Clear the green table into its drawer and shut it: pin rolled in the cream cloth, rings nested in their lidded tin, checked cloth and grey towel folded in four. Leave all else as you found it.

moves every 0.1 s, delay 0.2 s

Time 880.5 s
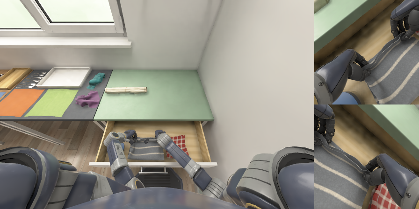C554 R501702311492598482489517598000t516542622i521556626m504556625r487551622l473552609e559632236 L458703311519596478470484406000t515460623i520446625m504445625r488452622l472450609e477626237 E500554

hold
hold
hold
hold
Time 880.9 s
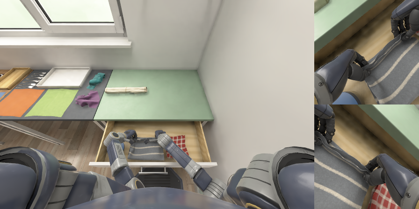C554 R501702311492598482489517598000t516542622i521556626m504556625r487551622l473552609e559632236 L458703311519596478470485406000t515460623i520446625m504445625r488452622l472450609e477626237 E500554

R500500499 L500500500
R500501499 L500500501
L500501502
Rt501514495 L500501502m500506498
R500500501t501509497i499492497m501497499r500502500l500502500 L500500503t501488496i500508497m500504499r500497500l500498500
R500501502t500499500i500499499m500501500r500507500l499506500 L501500503t501498499i501500499m500498500r500492500l499493500
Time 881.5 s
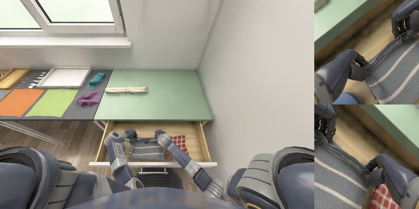C554 R501703310492598482489517598000t516542622i521556626m504556625r487551622l473552609e559632236 L458703312518596478470484406000t515460623i520446625m504445625r488452622l472450609e476627237 E500554

R500501503t499492502i500504500m500504500r500509500l500507500 L502500503t500506501i501494500m500494500r500490500l500489500
R499500503t499491502i500505500m500504500r500508500l500507500 L501500502t500505501i500495500m500495500r500492500l500492500
R499500503t499488502i500508500m500506500r500507500l500508500 L501500502t500510501i500492500m500493500r500491500l501493500
R500500502t500494500i500504500m500503500l500506500 L501500502t500505500i500496500m500496500r500495500l501495500
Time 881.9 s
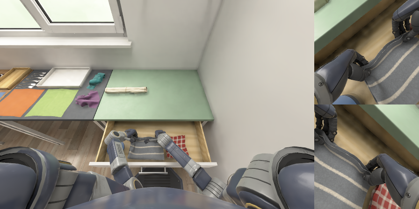C554 R501703311492598482489518598002t516540623i521557625m504558625r487556621l472557609e559632237 L459703313519596478470484406003t515461623i521444625m504443625r488445622l471444609e475627237 E500554

R500500502t500494500i500505500m500505500r500506500l500507500 L501500502t500506500i500494500m500494500r500493500l501492500
R500500502t500498500m500503500r500504500 L501500502i500497500m500497500r500496500l500495500
R500500502t500496500i500505500m500505500r500505500l500506500 L501500502t500505500i500495500m500495500r500494500l500494500
R500500502t500497500 L501500502
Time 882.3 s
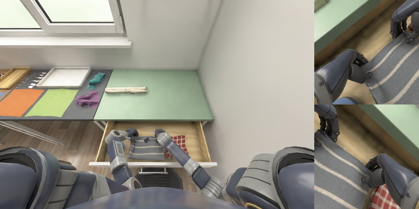C554 R500703313492598482489518598019t515530624i521564625m504563625r487564621l472565609e558632237 L459703314519596478470484406018t515470624i521437625m504436625r488437622l473435609e473628237 E500554

R500500502t500495500i500505500m500505500r500505500l500505500 L501500502t500505500i500495500m500495500r500495500l500495500
R500500502i500503500m500503500r500503500l500503500 L500500502
R499500502t500495500i500504500m500505500r500505500l500504500 L500500502t500505500i500495500m500496500r500496500l500495500
R499499502i500503500r500503500 L501499502i500497500
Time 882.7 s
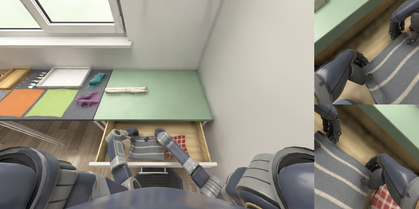C554 R500704314492598482489518598028t515525624i521569625m504569625r487569622l472572609e557632238 L459704316519596478470484406028t515475624i521431625m504431625r488431622l473429610e472628238 E500554

R500494501 L501494501
R500489500r500501500l500501500 L500489499t500502500i500499500m500499500r500499500
R500487499t500499500 L500487499e506498501
R500487499i500501500l500501500 L500487499m500499500r500499500
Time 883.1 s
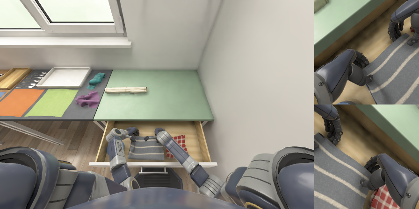C554 R500702315492598482489517598038t515521624i521573625m504573625r487574622l472575609e557632238 L460702317519596478470484406037t515479624i521427625m504427625r488427622l472424610e472628237 E500554

R500487500 L501487500
R500487500 L501487500
R500487499 L500486499
R500485499t500499500i500501500m500501500r500501500l500501500 L500485499t500501500i500499500m500499500r500499500l500499500
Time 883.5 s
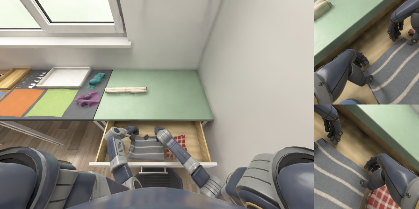C554 R500697315492598482489517598039t515520624i521574625m504574625r487574622l472576609e557632238 L460697317518596479470485406039t515480624i521426625m504426625r488426622l472424610e474628238 E500554

R500479499503500500500 L500479499503500500500
R500471499507500500500t500498500m500502500r500501500l500501500 L501471499507500500500i500499500r500499500l500498500e517492496
R500468498509500500500m500501500r500501500 L501468498509500500500t500501500i500499500e520490496
R501468498509500500500i500501500m500501500r500501500l501501500 L501468498508500500500t500501500i500499500m500499500r500499500e516492495
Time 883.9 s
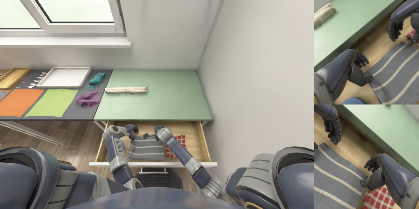C554 R500690315492598483489516598040t515520624i521575626m504574625r487575622l472577609e558632237 L460690317518596480471486405040t515481624i521426625m504425626r488425622l472423610e476627236 E500554

R500468498508500500500 L500468498508500500500e513493494
R499468499508500500500t501499500m500501500r500501500l500502500 L500468498509501500500t500501500i500499500m500498500r500499500l500499500e512493494
R499468499509500500500l500501500 L500468498509500500500e510493495
R500470498508500499500 L500470498507500500500e508494496
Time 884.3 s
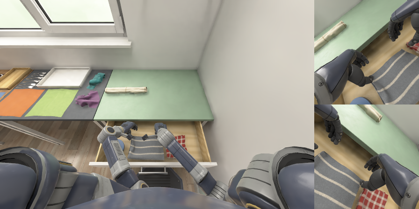C554 R500674315492600498490501599042t514518624i521576626m504576625r487576622l473578609e562631233 L460674317518598495471500404042t515482624i521425625m503424626r488424622l472422610e485622234 E500554

R500481498505500500500 L500481499504500500500
hold
hold
R500500500 L500500499
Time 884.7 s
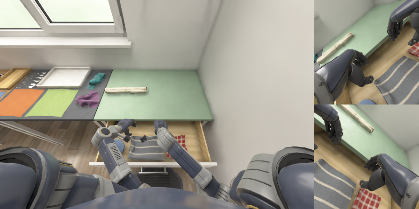C554 R500664316492599507490492599043t515518624i521576626m504576625r487576622l473579609e563631232 L460664317518598503470509405043t515482624i521424625m503423626r488424622l472421610e487620232 E500554

R501499500t500497500i500503500m500503500r500503500l500503500 L499498500501500500500t500503500i500497500m501498500r500497500l500497500
R506494502501500499500 L496489504503498502500
R512490505503500498500t500496500i500504500m500503500r500504500l500503500 L491479509505495505500t500504500i500496500m500497500r500496500l500497500
R515488507503501498500t500497500i500503500m500503500r500503500l500503500 L489474511506493506500t500504500i500496500m500496500r500496500l500497500
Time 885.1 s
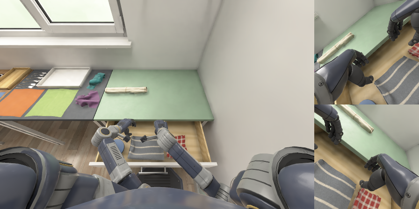C554 R501664316492599508489491599046t515516624i521577626m504578625r487578622l473580609e564631232 L459664318518598504471510405046t515483624i521423625m504422626r488422622l472420610e487620232 E500554

R515488507503501499500t500496500i500503500m500503500r500503500l500503500 L489473512506493506500l500497500e502499503
R514488507503500499500t500496500i500504500m500504500r500504500l500504500 L489477516505494506500t501505500i500496500m500496500r500496500l500496500e498502506
R514488507504500498500 L489481522505494505500e491507509
R514488507504501498500t500496500i500504500m500504500r500504500l500503500 L489486530504495503500t500504500i500496500m500496500r500496500l501497500e478514515
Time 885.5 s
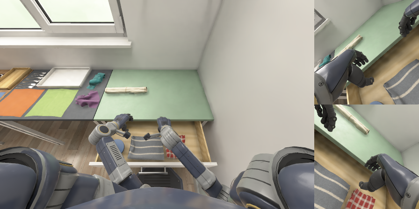C554 R506660319494599512490488599053t515513624i521581626m504581625r487581622l472584609e564631231 L455654323510599513478515404054t514487624i521419625m504418626r488418622l472416610e488620232 E500554

R513489507503501498500 L489492533502497501500
R508493504 L492497522501498500500e467516508
R502497501501500500500 Lt500501500e475509496
Ll500499500e481506491
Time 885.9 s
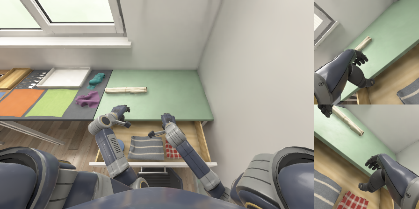C554 R513655323497599517490483598062t515508624i521585626m504586625r487586622l472588609e564630229 L450648336503598518484518403063t515492624i521414625m504414626r487414622l473412609e475627239 E500554

Le482505492
Rt500498500i500502500m500502500r500502500l500502499 L500500500t500502500i500498500m500498500r500498500l500498499e480506494
R505497502501500499500t500497500i500503500m500503500r500503500l500503499 L496499515501499500500e456510503
R510493506502500499500t500499500i500501500m500501500r500501500l500501500 L492500532501498500500i500499500m500499500
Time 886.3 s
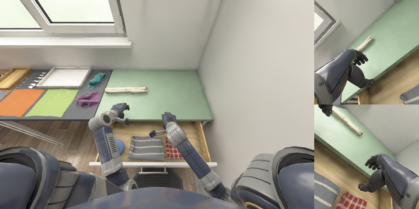C554 R513654323497598517490482598063t515508624i521586626m504586625r487586622l472588609e565630229 L450648337504598518485519403063t515492624i521414625m504414626r488414622l473412609e469629236 E500554

R512492508503501499500t500498500i500502500m500502500r500502500l501500500 L489500542501497500500t500502500i500498500m500498500r500498500l499496499
R512493508503501499500l501501500 L488500544501497500500i500499500m500499500e419493536
R514494508503500500500t500498500i500502500m500502500r500502500l500502499 L489498545502497500500t500503500i500497500m500497500r500497500l499494498e441486540
R515495508503500500500t500498500m500502500r500502500 L491497545502497500500t500501500i500499500m500499500r500499500l500498499
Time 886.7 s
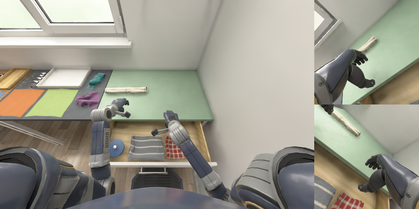C554 R517652326498598520491480597068t515505624i521588626m504588625r487589622l473590609e564630228 L446648351502598519488519403068t515495624i521412625m504412626r487411622l473411609e432631247 E500554

R514496508503500500500t500498500i500502500l500501500 L491498545502496499500t500504500i500496500m500496500r500497500l500497499
R513497509t500498500m500502500r500502500l499504499 L490498546502496499500t500501500i500499500m500499500r500499500l500499500
R513497509502500500500 L489498546502497500500t500504500i500496500m500496500r500496500l499495498
R513497509503500500500t500498500i500502500m500502500r500502500l500502499 L489499545502497500500t500502500i500499500m500499500r500498500l500498499
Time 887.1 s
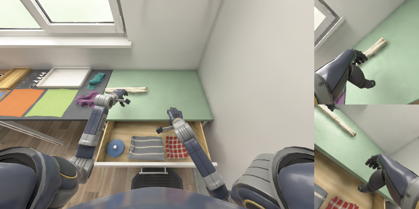C554 R523650330498597524490476597072t515503624i521590626m504591625r487591622l473591609e564630227 L442648372502598521493521403074t515498624i521408625m504409626r487408622l473408608e418623265 E500554

R514497509503500501500 L490500542503496500500t500504500i500496500m500496500r500496500l500496498
R513498509502500501500l500502499 L490501539503496500500t500503500
R513497509503500500500t500499500 L492504533501498500500e499481529
R513497509503500500500t500499500i499501500m500501500r500501500l499504499 L494508527
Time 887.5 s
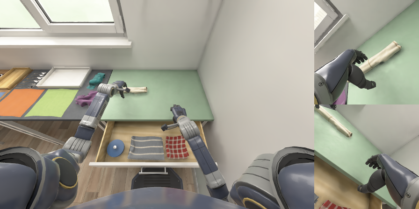C554 R529649334498596527491472596076t515501624i522592626m504592625r487593622l473591608e563630226 L438647391501597524498524403081t515501624i521405625m504406626r487405622l473404606e416615281 E500554

R513497508503500500500 L495510521499500500500
R513497509t500499500i500502500m500502500r500502500l500504499 L496512517
R513498509502500501500i500501500 L497512515499500501500
R513498509503500501500 L498513515
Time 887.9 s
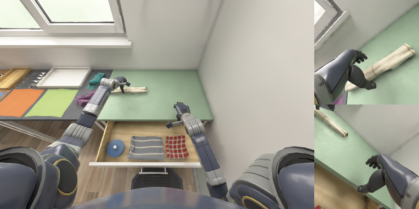C554 R534648338498595531490469595078t515500624i521593626m504593625r487594622l472594607e562630226 L435650402501597523499523403083t515503624i521404625m504404626r487404622l472403606e416609288 E500554

R510498506 L498509511499500500500
hold
hold
hold
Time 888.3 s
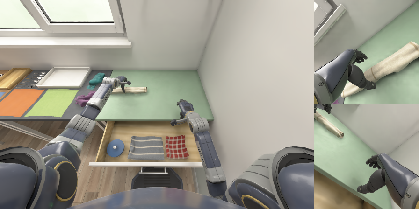C554 R539647342497594534491466594080t515500624i521594626m503595625r487595622l473594607e560631227 L434655409501598521499521402083t515503624i521404625m504404626r487404622l472403606e419605295 E500554

hold
hold
L501499499
L502499498
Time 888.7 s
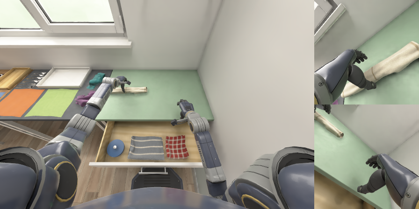C554 R539647342497594534491466594080t515500624i521594626m503595625r487595622l473594607e560631227 L434655409501598521499521402083t515503624i521404625m504404626r487404622l472403606e419605295 E500554

hold
hold
hold
L500503499t500499500
L500507499r500501500l500501501
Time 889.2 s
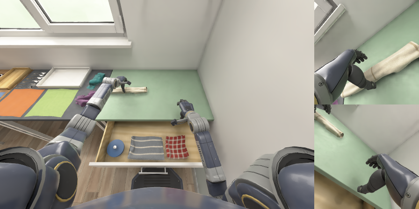C554 R539647342497594534491466594080t515500624i521594626m503595625r487595622l473594607e560631227 L434655409501598521499521402083t515503624i521404625m504404626r487404622l472403606e419605295 E500554

L501509499500499501500t500494501i499503501m500501500
L500509499t500499500i500502500m500502500
L500509499t500494501i500502500m500501500r500501500
L500509499t500501500m500502500r500502500l500501501
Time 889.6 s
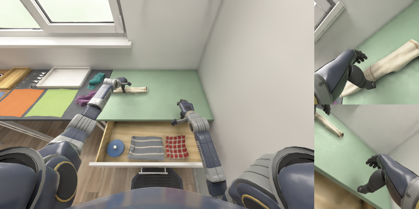C554 R539647342497594534491466594080t515500624i521594626m503595625r487595622l473594607e560631227 L434659409500598521499521402080t515500625i521405626m504405626r487404622l472404606e421605295 E500554

L501509499t500497500m500501500
L500509498t500492500i500503500m500502499l500501501
L500509498t500499500i500501500m500501500
L500508499t500494500i500505500m500503500r500506500l500505502
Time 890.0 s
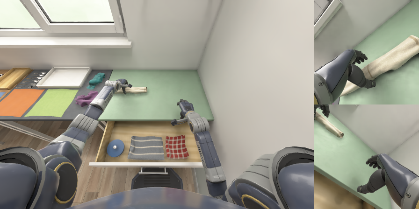C554 R539647342497594534491466594080t515500624i521594626m503595625r487595622l473594607e560631227 L434663409500598521499521402076t515497625i521407626m504406626r487406622l472405607e422606296 E500554

L501506499t500500499m500505500r500504500
L501503499r500504500
Lt500498500i500502500m500502500
Lt500501500i500501500m500501500
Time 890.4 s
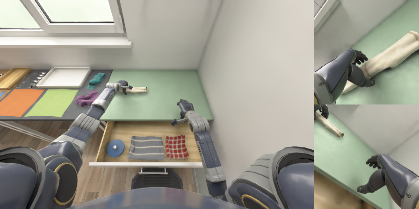C554 R539647342497594534491466594080t515500624i521594626m503595625r487595622l473594607e560631227 L434666409500598521499521402066t515492625i521412626m504411625r487410622l472410609e423606296 E500554

hold
hold
Lt500496500i500504500m500505500r500504500l500504500
Ll500504500
Li500504500m500504500r500504500l500503500
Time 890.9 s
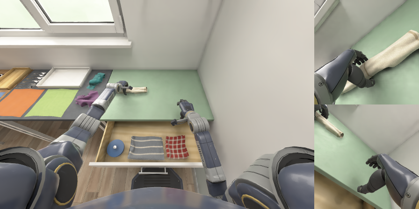C554 R539647342497594534491466594080t515500624i521594626m503595625r487595622l473594607e560631227 L434667409500598521499521402064t515492624i521414626m504413625r487412622l472411609e423606296 E500554

Lt500496500i500501500m500501500r500506500l500504499
Lt500489499i500505500m500503500r500506500
Lt500497500i500502500m500501500r500505500l499500498
Lt500491499i500506499m500504499r500505500l499503499
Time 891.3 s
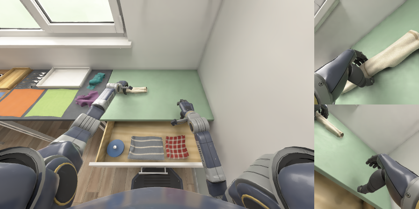C554 R539647342497594534491466594080t515500624i521594626m503595625r487595622l473594607e560631227 L434667409500598521499521402053t515486624i521418626m504417625r487419622l473419610e423606296 E500554

Lt500497500i500505500m500505500r500506500
Li500505500l500505500
Lt500498500i500505500m500504500r500506499l500505500
Lt500497500i500505500m500505500r500506499l500505500
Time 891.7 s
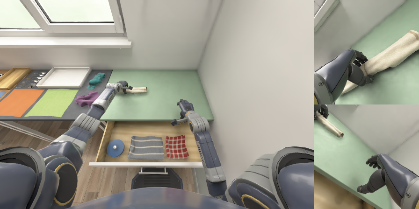C554 R539647342497594534491466594080t515500624i521594626m503595625r487595622l473594607e560631227 L434667409500598521499521402043t515481624i521423626m504423625r487424622l472423609e423606296 E500554

Li500506500r500506499l500505500
Lt499500500m500505500l500505500
Li500507500m500505500r500505500l500505500
Lm500505500r500505500l500505500
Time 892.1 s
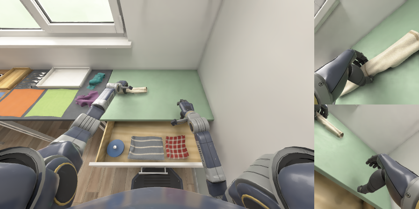C554 R539647342497594534491466594080t515500624i521594626m503595625r487595622l473594607e560631227 L434666409500598521499521402042t516482625i521425626m504426625r487427622l472428609e423606296 E500554

Lt500498500i500507500m500505500r500505500l500505500
Lt500498500i500509499m500506500r501506500l500505500
Li500509499m500506500r501506500l501505500
L500501498i500504499m500506500r500507499l501505500
